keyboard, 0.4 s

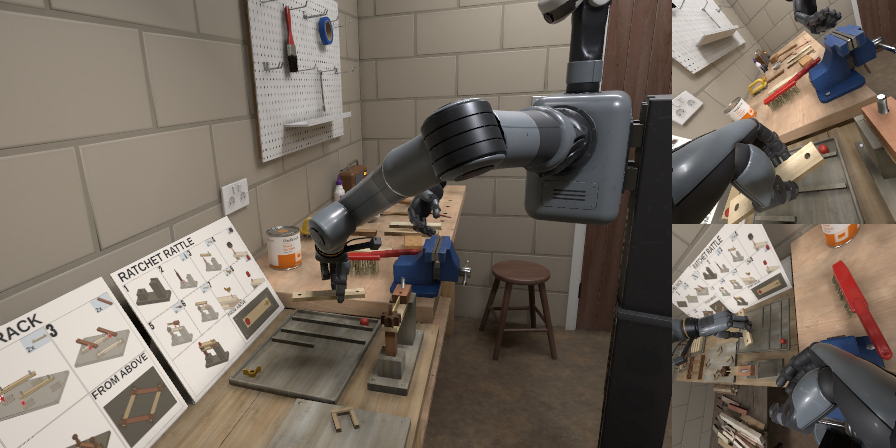R 223 328 1123, 12 29 -95, -67 73 14, 23, tips 17 27 123, 25 67 125, 6 67 124, -14 67 121. L -13 440 958, -1 100 5, 5 5 -100, 26, tips 16 -25 123, 25 -67 125, 6 -67 125, -13 -42 56. Base. Camera 538, -1 28 96, 100 5 0

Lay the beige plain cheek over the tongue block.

L> d31 r27 s28 e31 x15
